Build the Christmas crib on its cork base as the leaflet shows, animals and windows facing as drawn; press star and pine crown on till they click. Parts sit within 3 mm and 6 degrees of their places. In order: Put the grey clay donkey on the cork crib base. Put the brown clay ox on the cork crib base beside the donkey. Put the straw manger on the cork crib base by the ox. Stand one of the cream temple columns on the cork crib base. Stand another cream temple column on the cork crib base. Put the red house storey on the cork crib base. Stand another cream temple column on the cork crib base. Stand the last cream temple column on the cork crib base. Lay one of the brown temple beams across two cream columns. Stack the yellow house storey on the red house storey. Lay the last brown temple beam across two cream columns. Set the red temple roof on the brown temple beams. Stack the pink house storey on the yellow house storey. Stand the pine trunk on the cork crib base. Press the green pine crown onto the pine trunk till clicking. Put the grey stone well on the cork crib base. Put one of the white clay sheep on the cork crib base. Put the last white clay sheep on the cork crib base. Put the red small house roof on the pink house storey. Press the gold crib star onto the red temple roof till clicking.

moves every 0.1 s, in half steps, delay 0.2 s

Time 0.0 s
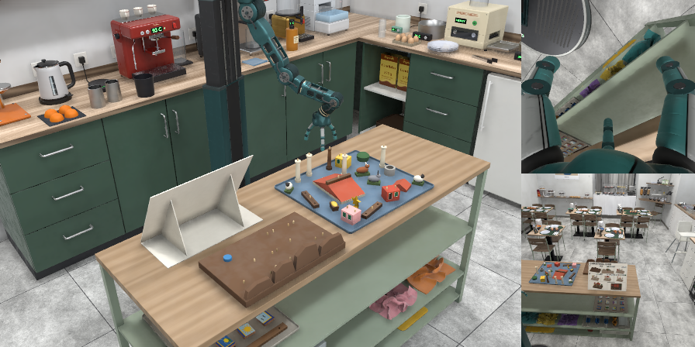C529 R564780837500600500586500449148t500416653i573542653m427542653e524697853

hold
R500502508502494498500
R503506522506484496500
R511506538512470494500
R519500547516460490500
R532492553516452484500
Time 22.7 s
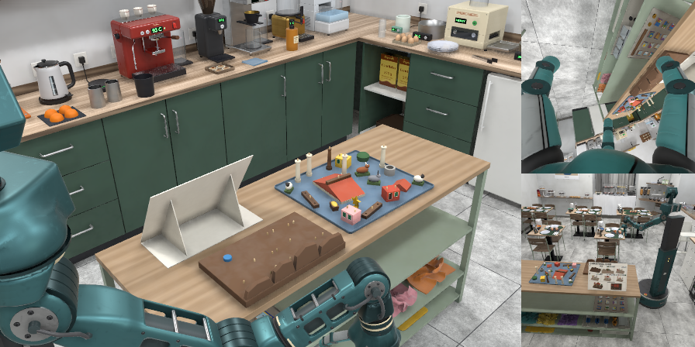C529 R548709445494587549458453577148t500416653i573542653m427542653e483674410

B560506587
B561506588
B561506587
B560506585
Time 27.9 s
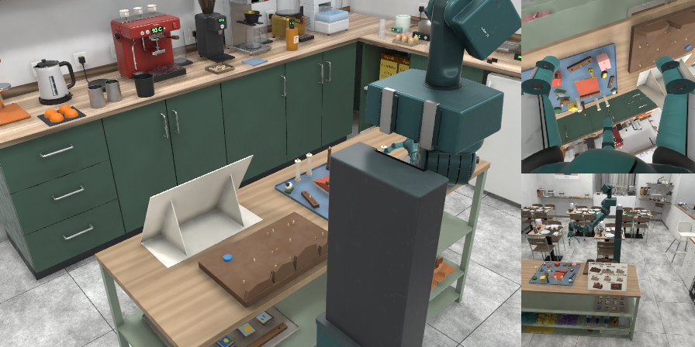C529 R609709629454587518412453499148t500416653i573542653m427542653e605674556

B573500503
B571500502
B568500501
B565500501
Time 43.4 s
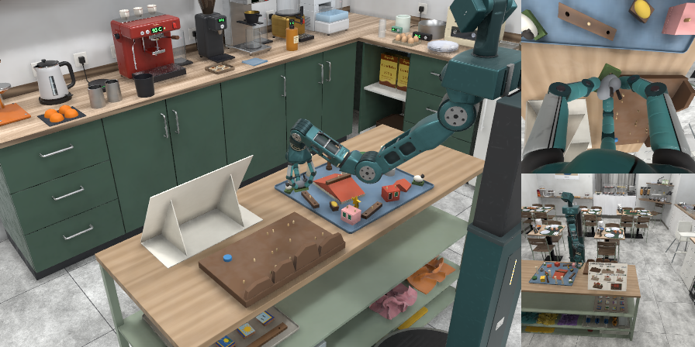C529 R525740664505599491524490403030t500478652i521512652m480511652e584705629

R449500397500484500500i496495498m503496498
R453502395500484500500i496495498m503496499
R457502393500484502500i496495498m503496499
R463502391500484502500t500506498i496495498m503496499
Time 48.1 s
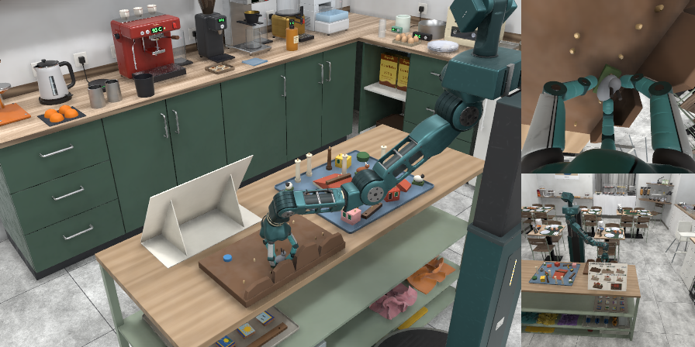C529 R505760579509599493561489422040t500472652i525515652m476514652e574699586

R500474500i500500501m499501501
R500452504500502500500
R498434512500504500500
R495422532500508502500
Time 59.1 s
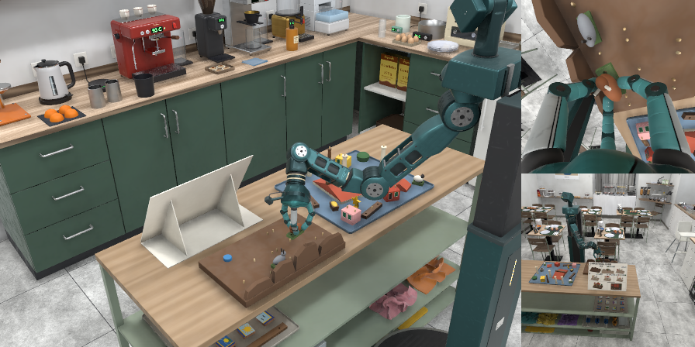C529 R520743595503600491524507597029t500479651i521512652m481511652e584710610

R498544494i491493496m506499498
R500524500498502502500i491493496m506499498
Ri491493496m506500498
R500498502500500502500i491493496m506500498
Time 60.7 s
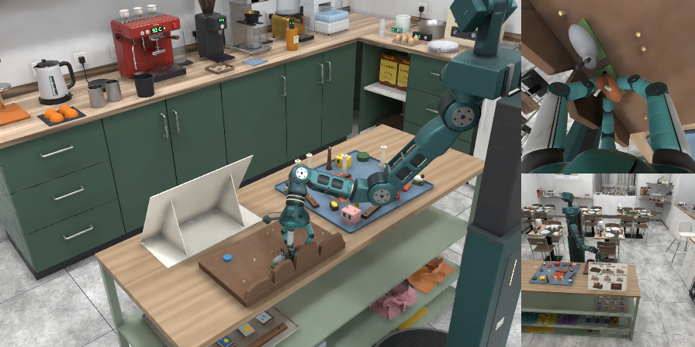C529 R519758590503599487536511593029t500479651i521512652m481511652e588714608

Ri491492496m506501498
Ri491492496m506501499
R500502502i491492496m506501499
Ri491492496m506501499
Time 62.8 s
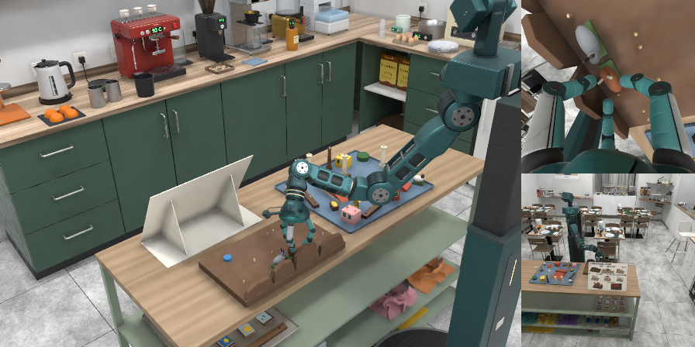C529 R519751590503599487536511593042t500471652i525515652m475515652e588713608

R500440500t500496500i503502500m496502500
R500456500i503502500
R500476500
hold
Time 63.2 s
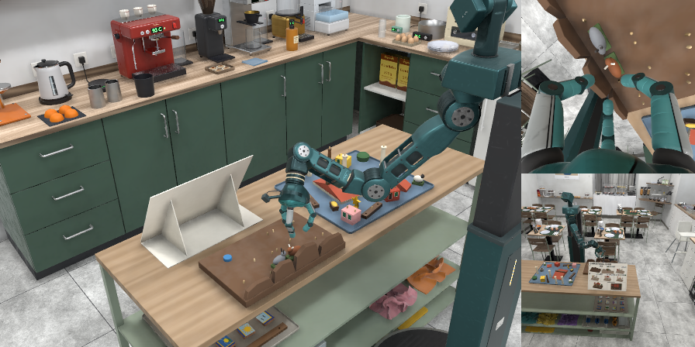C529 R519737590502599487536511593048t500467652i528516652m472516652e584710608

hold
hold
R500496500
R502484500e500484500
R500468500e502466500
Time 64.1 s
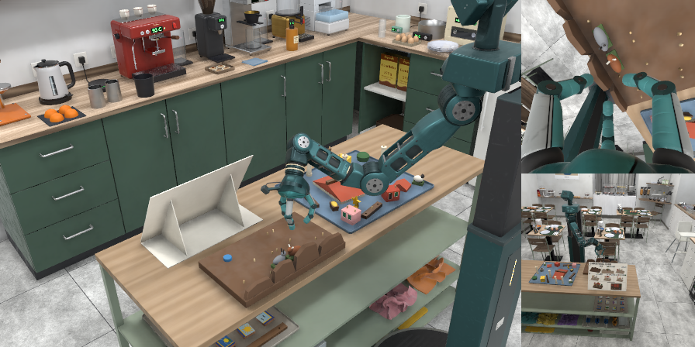C529 R519729590503599487536511593052t500466652i529517652m470517652e582703608

R498460500e500458500
R500460500e500458500
R500464500e502460500
R500474500e504466500
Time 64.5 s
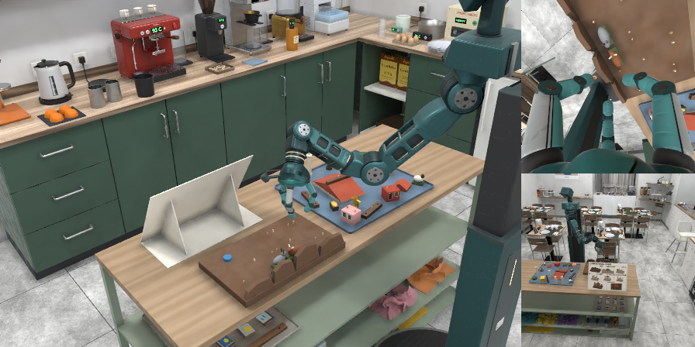C529 R519718590503599487536511593052t500466652i529517652m470517652e582694608

hold
hold
hold
hold
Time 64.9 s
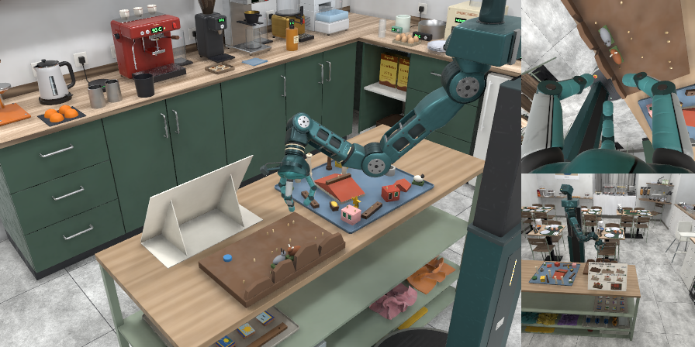C529 R519713590503599487536511593052t500466652i529517652m470517652e582687608

hold
R502500516
R503500534502498500500
R506504556
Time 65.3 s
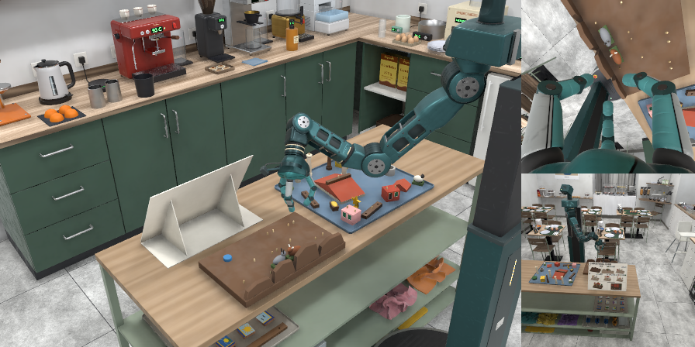C529 R519713590503599487536511593052t500466652i529517652m470517652e582687608

R508504570502498500500
R515508588504498500500
R519510599506498500500
R517512606504502502500
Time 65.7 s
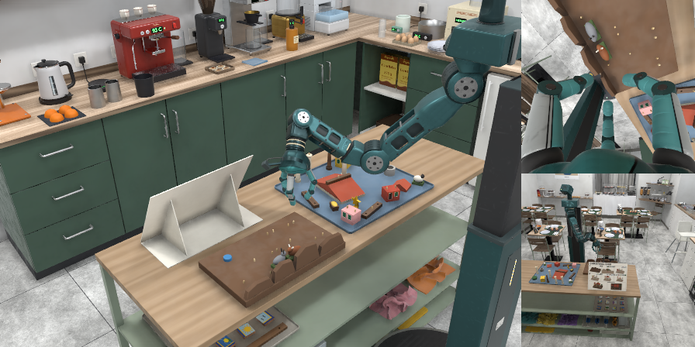C529 R520714603503599489534510593052t500466652i529517652m470517652e583687613

R515514606504504504500
R515518608504506506500
R515522606504506508500
R521526603506508508500
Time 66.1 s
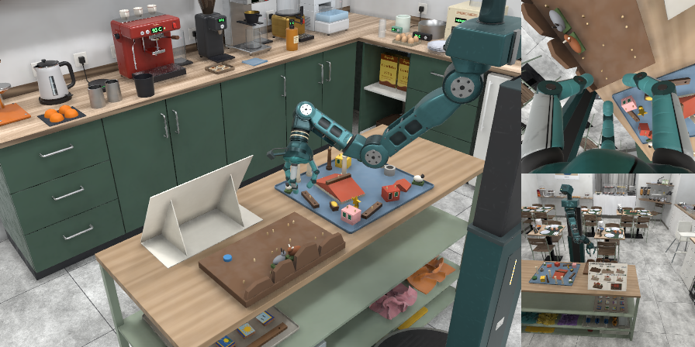C529 R524717625501600492535508593052t500466652i529517652m470517652e586687623

R527530599508508506500
R535534597508506502500
R539538593508504502500
R545546587508502500500
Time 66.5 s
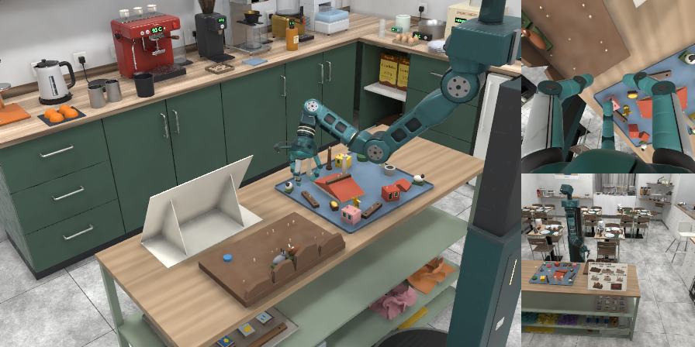C529 R529723646495600496540506591052t500466652i529517652m470517652e591688631

R550552579508500498500
R556558568506498494500
R560564558506494490500
R563570544502492488500
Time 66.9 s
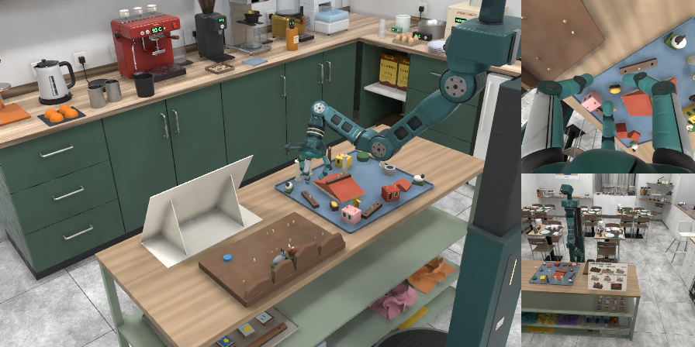C529 R539733664496600500541501591052t500466652i529517652m470517652e597689638

R563572530500490486500
R554566512496488486500
R544556499494488486500
R532546493494492490500
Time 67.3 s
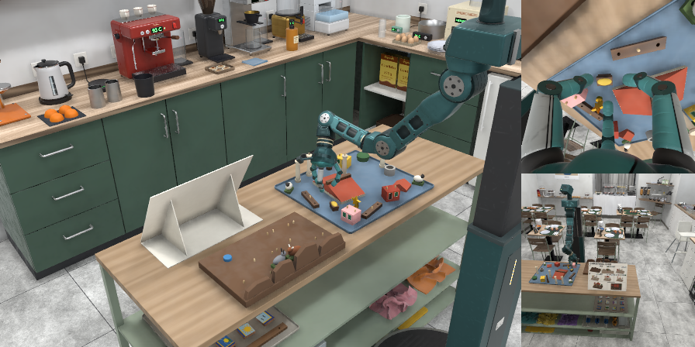C529 R552748672505600501535498594052t500466652i529517652m470517652e601690641

R520536493496494494500
R508520496
R502506498498500498500
hold
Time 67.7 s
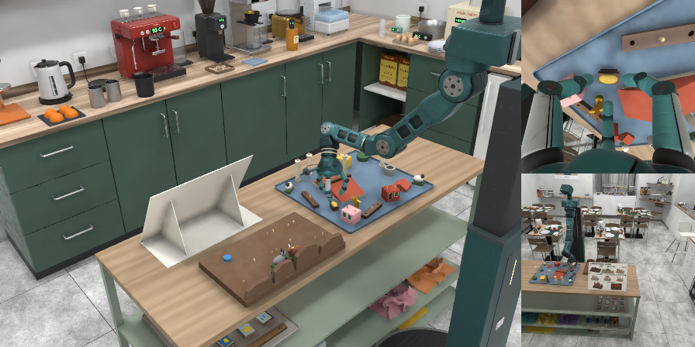C529 R558757671511599497529500596052t500466652i529517652m470517652e602690642

R500498500500500500500
hold
hold
R502514500t500502500i499499500m501499500
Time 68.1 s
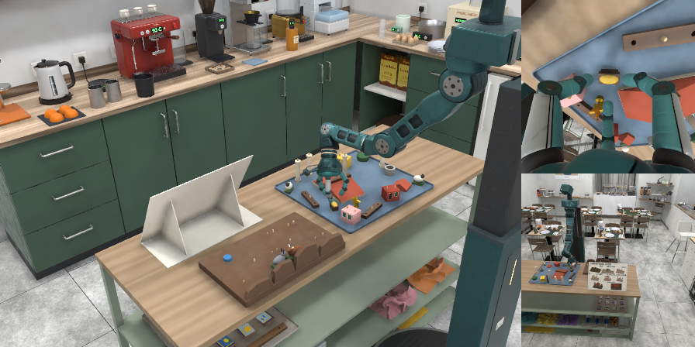C529 R558757671512599497529500596052t500466652i529517652m470517652e602689643

R502526500t500503499i496498499m504498499
R502536500t500501500i499499500m501499500
R500538500t500503499i496498499m503498499
R500532500t500500501i501501501m499500501
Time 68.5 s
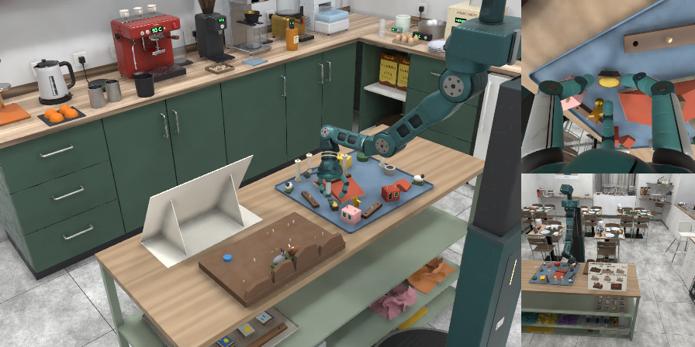C529 R558760671512599496529500596048t500468652i527516652m472516652e601689643

R500522500500500500500
R500518500
R500516500t500499500
hold
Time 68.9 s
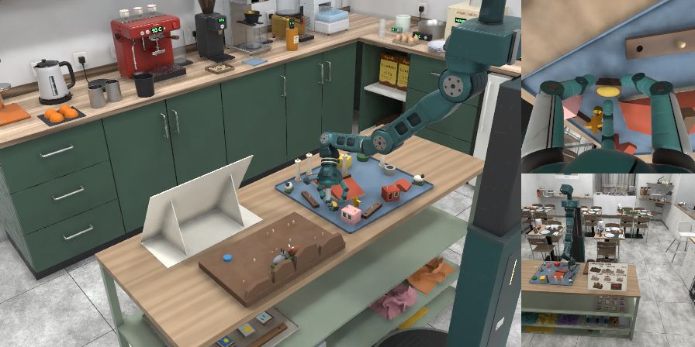C529 R559767671512599496529500596048t500468653i528516653m472516653e600687645

hold
R500500500
Rt500503500i497498500m503498500
Rt500505500i495497500m505497500
Rt500505500
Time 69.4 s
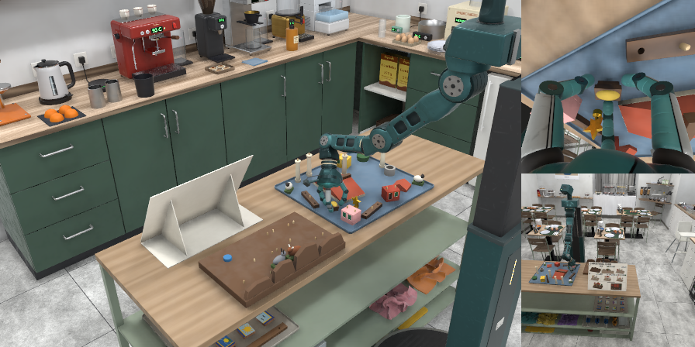C529 R559768671512599496529500596049t500467653i528516653m472516653e599686645

Rt500505500i495497500m505497500
Rt500502499i497498499m502499499
Rt500505498i494496497m506496497
Rt500505498i493496497m508496497
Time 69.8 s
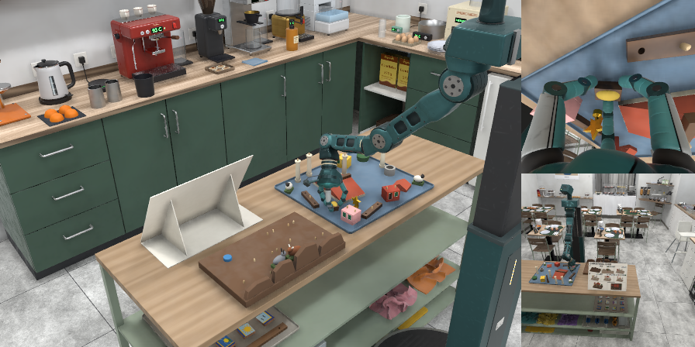C529 R559768671512599496529500596038t500473653i523514653m476514653e599686645

Rm508495497
Ri496498499
Rt500504499i498499499
hold
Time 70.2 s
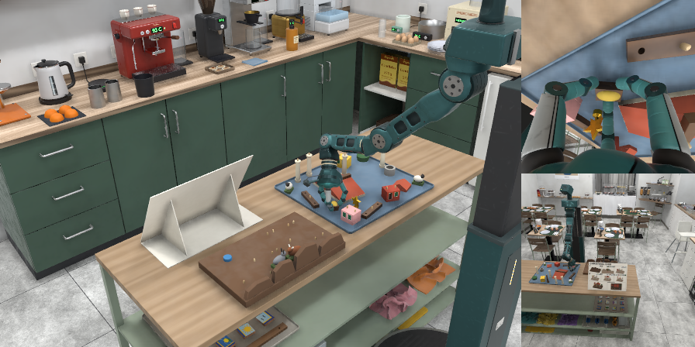C529 R559768671512599496529500596033t500475652i519511651m477513652e599686645

R500496500
R500482500
R496464498500502500500
R484446490500506500500
R467436479500510500500
R443442464502518502500m507494497
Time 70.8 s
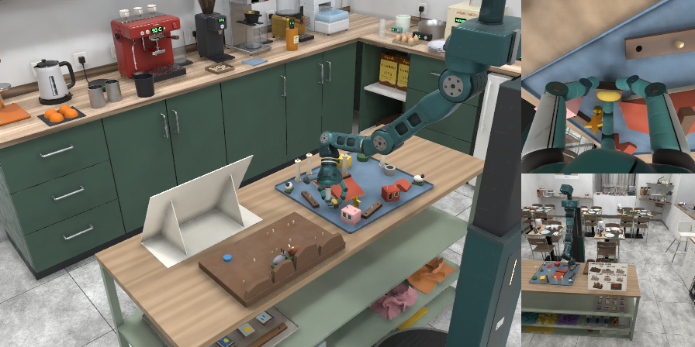C529 R558764671512599496530500595033t500475652i519511651m477513652e600688644

R422454448502526502500i497499500m507494497
R410468437502532502500i497500500m507494497
R408478433502534504500i497500500m507494497
R412486427500536504500i497500499m507494497
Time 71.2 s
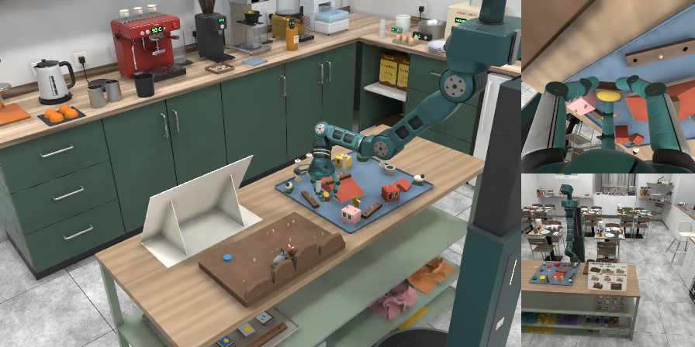C529 R547753664510599496541499591033t500475652i520511651m477513652e598689639

R414490423500536504500i497500499m507494497
R418492418500536504500i497500499m507494497
R421494414500536502500i498500499m507494497
R425496410498538502500i498500499m507494497
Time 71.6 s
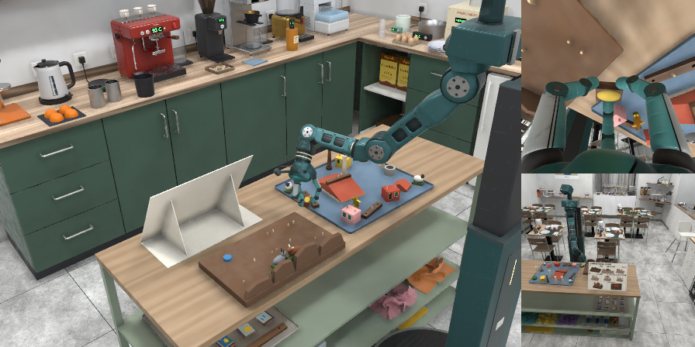C529 R528749649508600495563499578033t500475652i519511652m477513652e592688632

R431498406498538502500i498500500m507493497
R439502404498538502500i498500500m508493497
R447504402498538500500i498500500m507493497
R457506401498538498500i497500499m507494497
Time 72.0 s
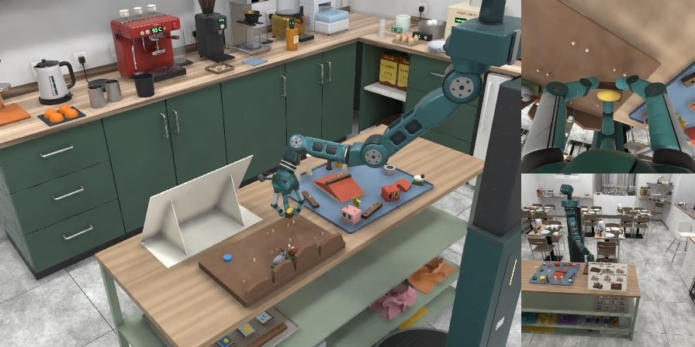C529 R512748630506600492581500558033t500475652i520511652m477513652e586687622

R465510403498538498500i497500499m507494497
R473518413498532498500i497501499m507493497
R482526429496526500500i498501499m507493497
R491532456498518500500i498501499m506493497
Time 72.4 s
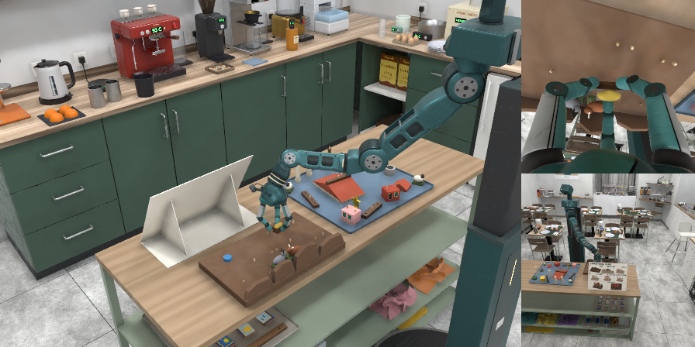C529 R503750609505599490594499534033t500475652i520511652m477513652e582686612

R497536480i498501499m506493497
R500522496t500502499i499501500m504495498
Ri499501500m505495498
Ri499501500m505495498
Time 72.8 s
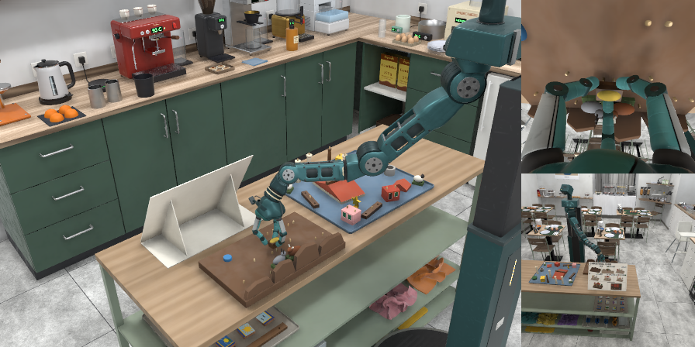C529 R500756599504599488598498521033t500475652i520512652m477513652e579684606

R500500500i499501500m506494497
Ri499501500m506494497
Ri499501500m506494497
Ri499501500m505494498
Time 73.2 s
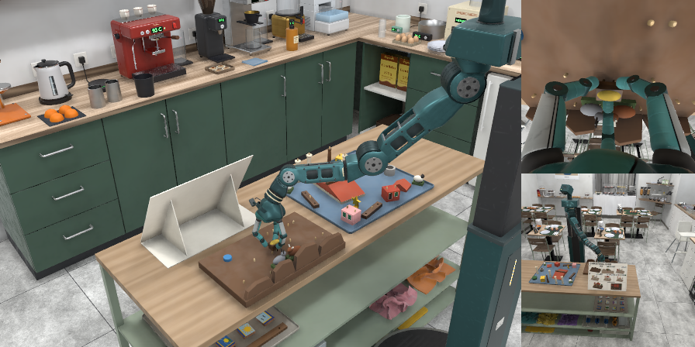C529 R500757599504599488598499521034t500475652i520512652m477513652e579684606

R498502500502500500500i499501500m505495498
R498506498i499501500m505495498
R498510498502498500500i498501499m506494497
R500512498i498501499m506494497
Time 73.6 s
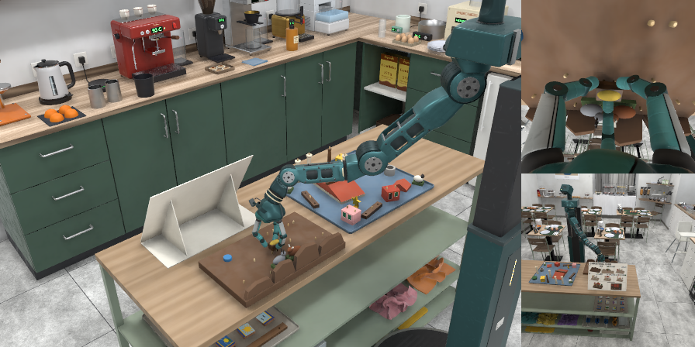C529 R500757599504599488598498521034t500475652i520512652m477513652e579684606

R500510500i499501499m506494497
R502510500i499501500m505495498
R500510502i499501500m505495498
R500510500i499501500m505495498
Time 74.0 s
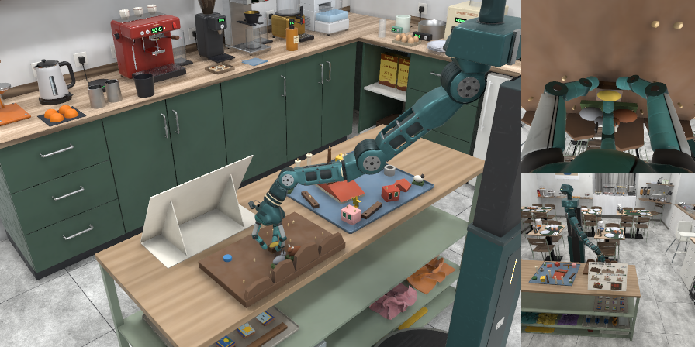C529 R500760598504599489598498522034t500475652i520512651m477513652e578683606

R500508500i498501500m506494497
R500506500i498501500m506494497
R500504500i498501500m506494497
Ri499501500m504495498
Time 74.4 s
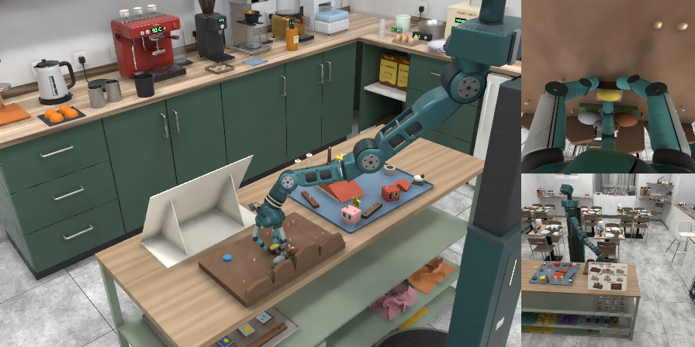C529 R500762599504599489598498522034t500475652i521512652m477513652e577682606

Ri499501500m504495498
Ri499501500m505495498
Ri499501500m504496498
Rt500501500m502498500
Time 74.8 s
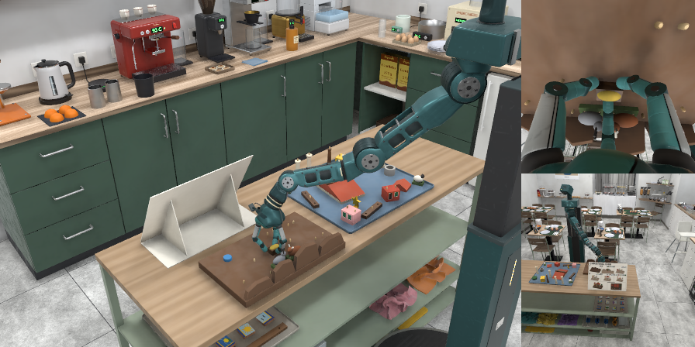C529 R500762599504599489598498522034t500475652i520512652m477513652e576682606

Rt500499500i501500500m499500500
Rt500498500i501501500
Rt500497500i502501500m498501500
R500500500t500497500i503502500m498501500
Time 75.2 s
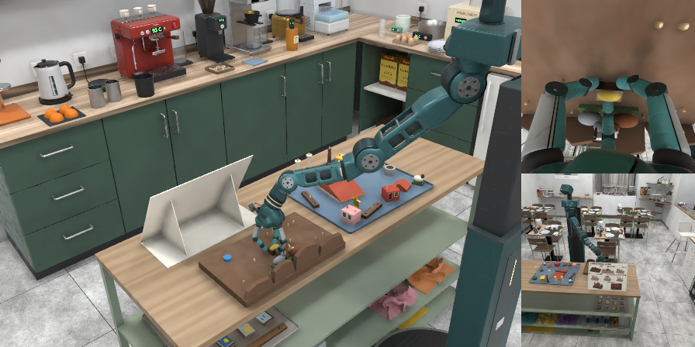C529 R500762599504599489598498522035t500474652i520512652m476514653e577682606

Rt500497500i504502500m497502500
Rt500497500i505503500
hold
Rt500498501i503502501
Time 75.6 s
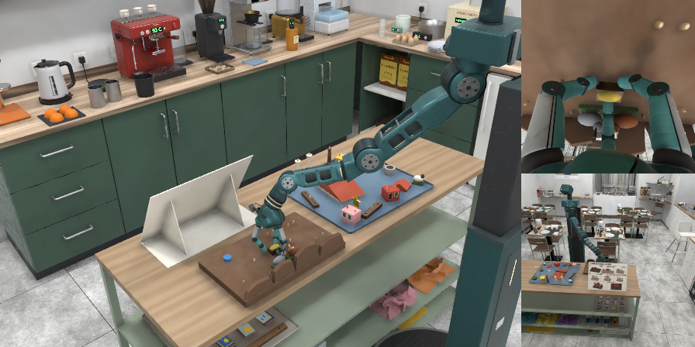C529 R500762599504599489598498522041t500471652i523513652m474515652e577682606

R500496500
R500482500
R500466502500502500500
R498448514502504500500
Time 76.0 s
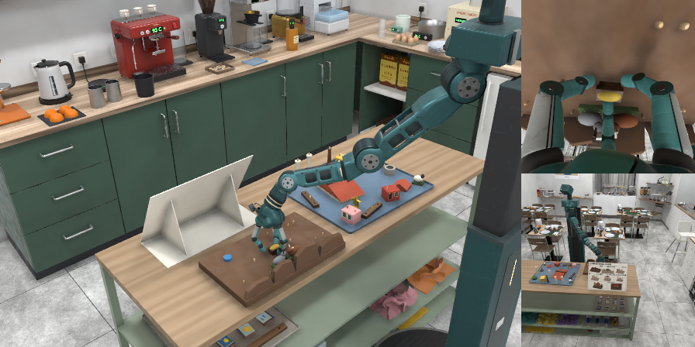C529 R500762599504599489598498522047t500468653i527516652m473516652e577682606

R499436532502506500500
R500438560500510500500
R501448586500514500500
R503462604502518500500
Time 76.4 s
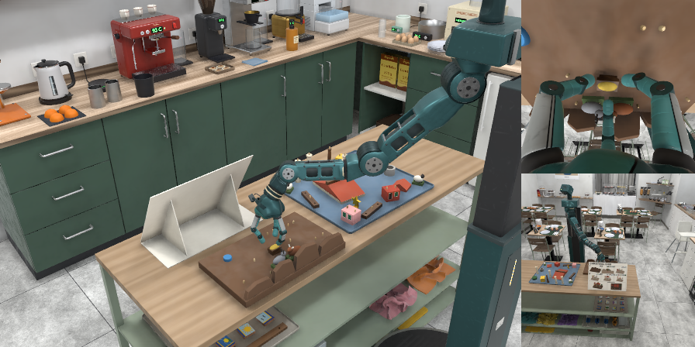C529 R499752602503599490598499519048t500468653i528516653m472516652e580685607

R505470610502520500500t500501500i499499500m501500500
R511480610502520500500
R517484610502518500500
R521488609504518500500t500505499i495497499m505497499
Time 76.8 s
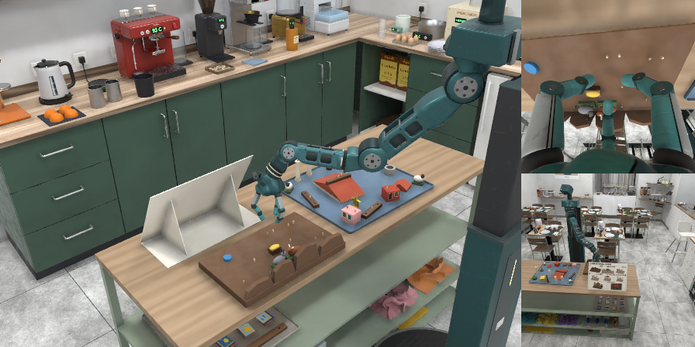C529 R500743622502600490600499507047t500468653i528516653m472516652e581685615

R525490609504520500500t500502500i498499500m502499500
R529492609502520500500t500504499i496498499m504498499
R533492607502520500500t500501500i500500501m500500501
R539494605504520500500i500500501
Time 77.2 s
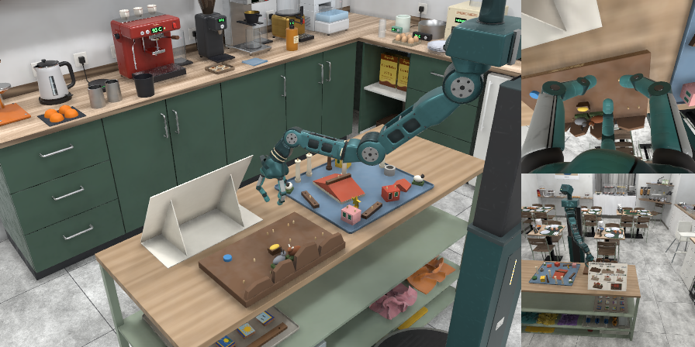C529 R504740645500600492600499493040t500472652i524514652m475514652e583685624

R543496603504520500500t500499500i501500500m499500500
R549496603502518500500t500500501i499500500m501500500
R551496601502518500500t500499500
R557498598504520500500t500504499i494497498m505497498
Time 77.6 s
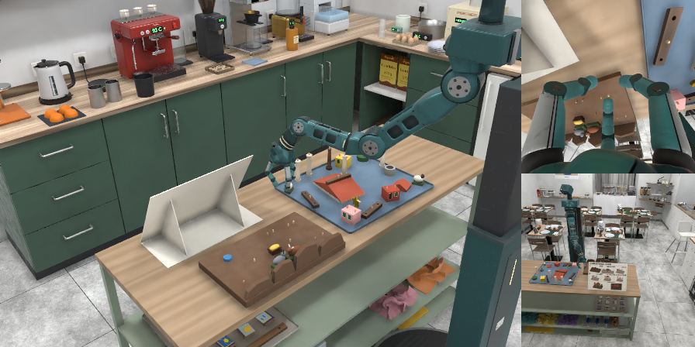C529 R512739667499600493598499479039t500472652i524514653m476514653e587684633

R561498594504520498500t500502500i499499500m501499500
R565498592502520498500t500501500
R567498590502520500500
R571498586504518500500
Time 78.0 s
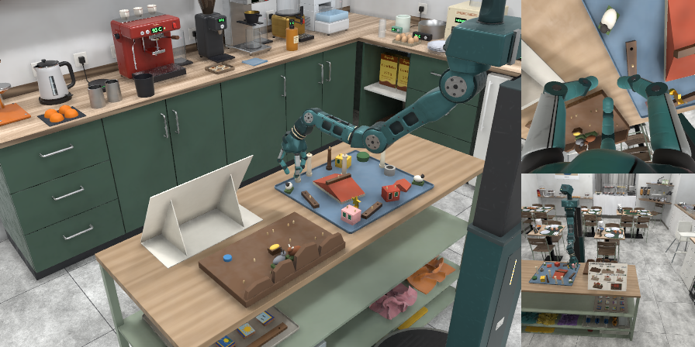C529 R524739687499600495594500465033t500474652i521512652m479512652e592683642

R575498584504518498500
R578498580502520498500
R580498578502520498500
R584500574502518498500
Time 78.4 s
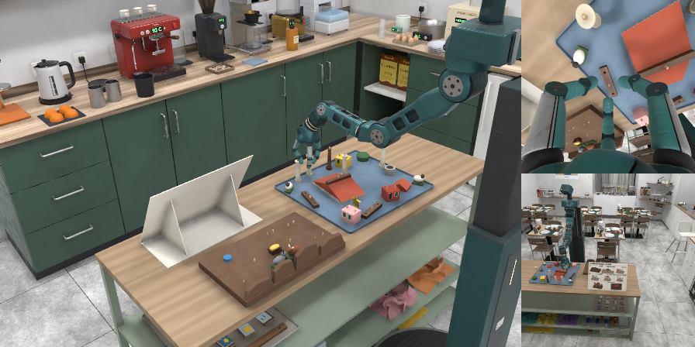C529 R539738706499600497588500453036t500474652i522513653m477513652e599683649

R586500571504518498500
R588500565504520500500
R586500559502518498500
R580500550502516498500
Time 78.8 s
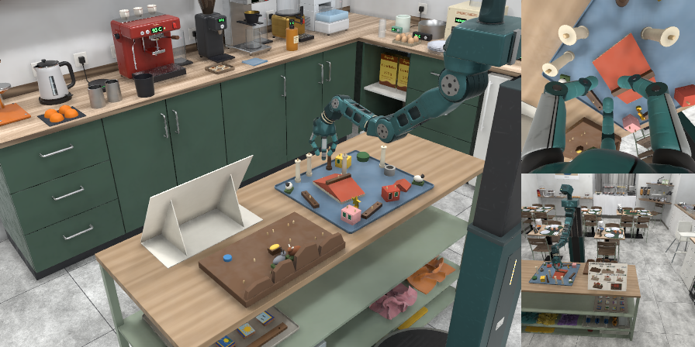C529 R557738721499600498581500441036t500474652i522513653m477513652e606682656

R567498542502514498500
R553500528502510498500
R537500521500506500500
R520500509500504500500
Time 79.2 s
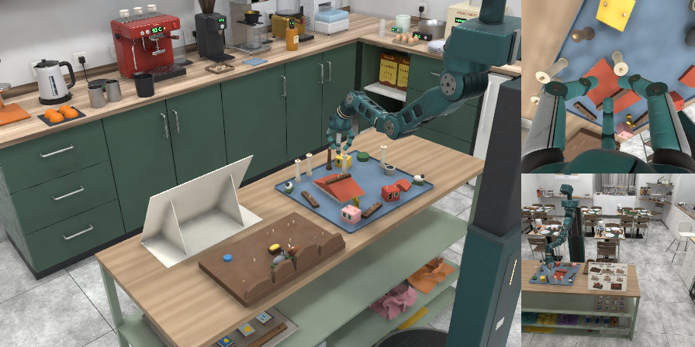C529 R573738732500600500573500431036t500474652i522513653m477513652e614682660

hold
R500500500
hold
R498502500t500502500i499499500m501499500
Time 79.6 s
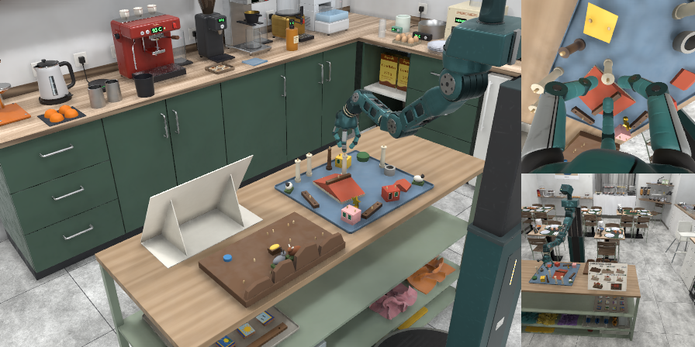C529 R579738735500600500570500429036t500474652i522513653m477513652e616681661

R498512498t500503499i495497498m504498498
R498526498t500502500i499499500m501499500
R500542498t500502499i496498499m503498499
R500550500t500500501i502501501m499501501
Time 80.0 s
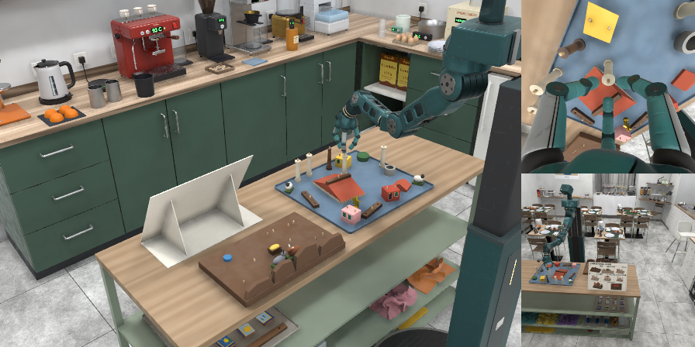C529 R578740735500600500570500429031t500476652i520512652m479512652e616681661

R500548500
R500540500
R500530500
R500522500
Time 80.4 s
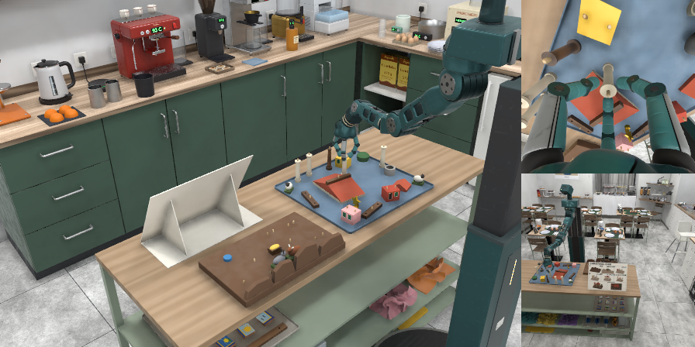C529 R578749735500600500571500429032t500476653i521512652m479512652e615680662

R500516500
R500514500
hold
R500502500
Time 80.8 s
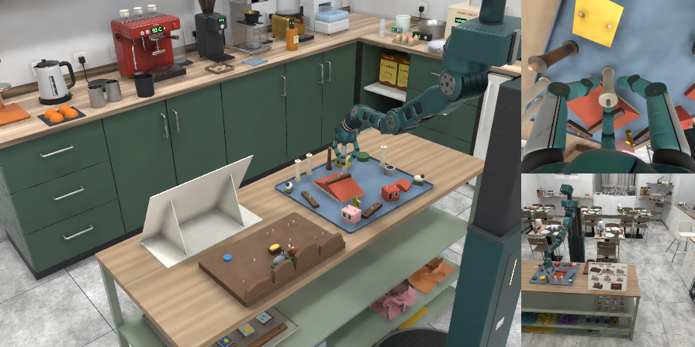C529 R578754735500600500571500429032t500476653i521512653m479512652e615679663

hold
Rt500506500i495497500m505497500
Rt500512500i490494500m509495500
Ri489494500m510494500
Rt500504498i496497498m504498498
